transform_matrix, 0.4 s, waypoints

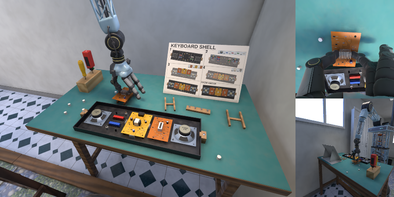R 625 61 64, 1 0 -100, 6 -100 0, 30, tips 0 -27 175, 30 108 170, 0 27 178, -30 111 168. Base. Camera 87 -413 523, 69 41 -60, 48 -88 -4
matrix: 0.998 0.063 0.006 0.625 0.063 -0.998 0.000 0.061 0.006 0.001 -1.000 0.064; gripper: 0.030; thumb: 0.000 -0.027 0.175; index: 0.030 0.108 0.170; middle: 0.000 0.027 0.178; ring: -0.030 0.111 0.168
base: 0.000 0.000 0.000

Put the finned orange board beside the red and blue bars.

matrix: 0.995 0.097 0.003 0.589 0.097 -0.995 0.000 0.045 0.003 0.000 -1.000 0.100; gripper: 0.015; thumb: 0.000 -0.014 0.172; index: 0.030 0.101 0.174; middle: 0.000 0.006 0.171; ring: -0.030 0.098 0.175
